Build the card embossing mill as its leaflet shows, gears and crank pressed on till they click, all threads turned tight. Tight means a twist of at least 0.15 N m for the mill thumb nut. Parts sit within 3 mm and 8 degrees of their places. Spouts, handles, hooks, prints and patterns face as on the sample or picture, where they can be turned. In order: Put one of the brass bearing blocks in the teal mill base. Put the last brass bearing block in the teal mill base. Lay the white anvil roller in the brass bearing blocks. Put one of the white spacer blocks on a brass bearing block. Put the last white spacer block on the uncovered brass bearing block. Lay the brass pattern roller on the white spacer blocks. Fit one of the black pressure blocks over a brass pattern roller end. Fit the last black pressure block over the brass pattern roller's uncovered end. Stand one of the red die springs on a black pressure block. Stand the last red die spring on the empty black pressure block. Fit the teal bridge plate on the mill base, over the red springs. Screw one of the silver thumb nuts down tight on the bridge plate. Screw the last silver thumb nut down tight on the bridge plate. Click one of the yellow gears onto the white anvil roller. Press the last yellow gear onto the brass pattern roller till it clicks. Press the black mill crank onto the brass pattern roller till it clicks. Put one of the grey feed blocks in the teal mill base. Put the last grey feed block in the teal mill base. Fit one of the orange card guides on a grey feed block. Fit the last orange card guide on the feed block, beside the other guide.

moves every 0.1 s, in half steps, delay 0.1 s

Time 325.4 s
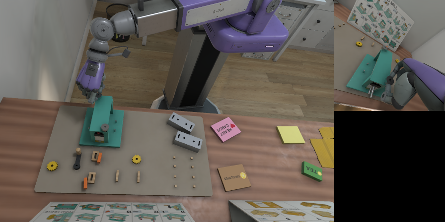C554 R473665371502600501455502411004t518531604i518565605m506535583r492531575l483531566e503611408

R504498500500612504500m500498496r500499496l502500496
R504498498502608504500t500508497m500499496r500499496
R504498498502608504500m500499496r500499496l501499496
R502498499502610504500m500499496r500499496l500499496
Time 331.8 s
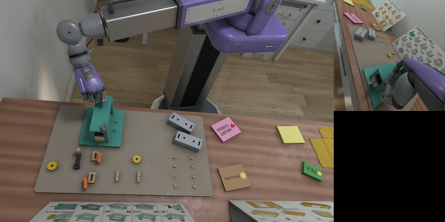C554 R473665370501600501540501408006t517530604i518566605m507536586r492531578l482532570e481612404

R502500504499622503500t500506497i501491496m500498496l502499496
R503500505499622503500t500507497m500498496r500499496l502499496
R504498505499620503500m500498496r500499496l502500496
R504498503499618503500m500498496r500499496l501499496
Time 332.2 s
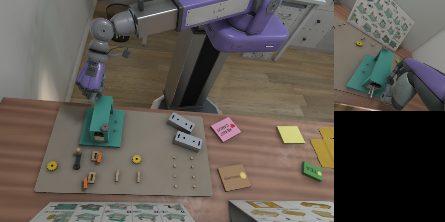C554 R473665371502600501455502411003t518531603i518564605m507534581r492530574l484531565e504611408

R503498501500612504500m500499496r500499496l501499496
R504498500502610504500m500499496r500499496l500499496
R504498500502610504500m500499496r500499496
R502498499502610504500m500499496r500499496l500500498
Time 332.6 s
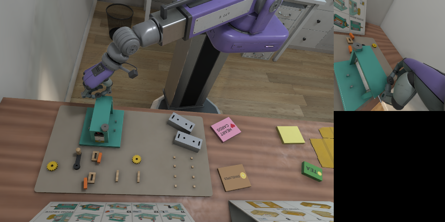C554 R473665372502600500409502460002t518531604i518564605m507532577r492529570l484530560e516611401

R502500499502614504500m500499496r500499496l500501498
R501500497502618504500
R501498497504622503500m500500497r500500496l500501499
R501498497503624501500
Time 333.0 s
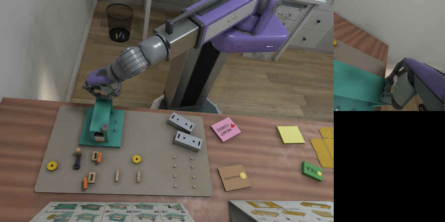C554 R474665371500600499413501549002t518531604i518564605m507531573r492528566l483531557e518611378

R499500498503616501500
R499498498504602498500m500501498r500501498
R499498498504574498500
R498498501504538498500
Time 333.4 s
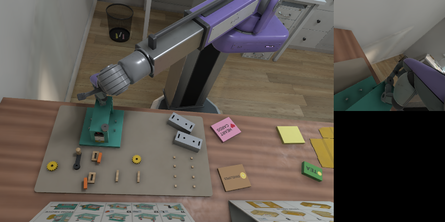C554 R474665371500600499461500592002t517531604i518564605m507532571r492528565l483531557e509612365

R498498501502512499500
hold
hold
R501498502500500500500
hold
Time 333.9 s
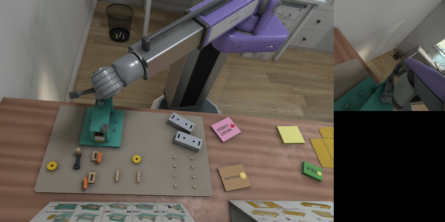C554 R474665371500600500471500596002t517531604i518564605m507532570r492529564l483531557e505612362

hold
hold
R501498502500500500500
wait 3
R498498501502496499500t501505498i501494498
